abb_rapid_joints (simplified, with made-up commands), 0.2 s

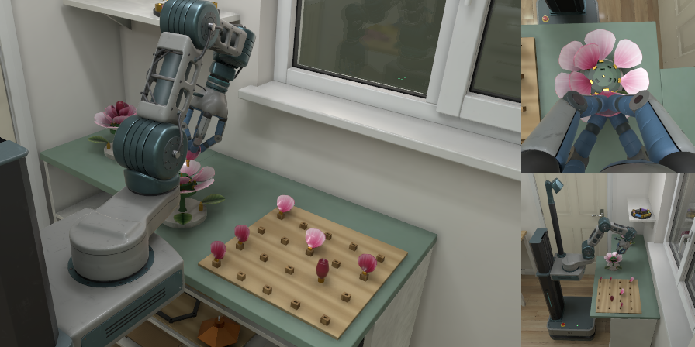R joints -18 9 26 98 -42 75 6, 492 187 195, -40 11 -91, 70 68 -22, 3, tips 0 -9 157, 10 0 158, 0 13 157, -14 0 157. Torso joints 578. Base. Camera -416 -664 771, 73 51 -47, 59 -81 4
MoveAbsJ [-17.5,9.1,25.5,97.9,-42.0,75.2,6.0], v10, fine, tool0;
g_MoveTo 3.1;
Set_thumb [0.0,-9.0,157.4];
Set_index [9.9,0.0,157.5];
Set_middle [0.0,13.0,157.1];
Set_ring [-13.6,0.0,157.1];
Set_torso [578.1];
Set_base [0.0,0.0,0.0];

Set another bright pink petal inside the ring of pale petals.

MoveAbsJ [-16.5,6.6,26.2,100.6,-35.4,71.8,0.5], v100, fine, tool0;
g_MoveTo 0.0;
Set_thumb [0.0,12.8,142.7];
Set_index [-22.1,0.0,133.5];
Set_middle [0.0,-15.9,137.2];
Set_ring [15.4,-1.0,137.1];
Set_base [0.2,0.0,0.0];
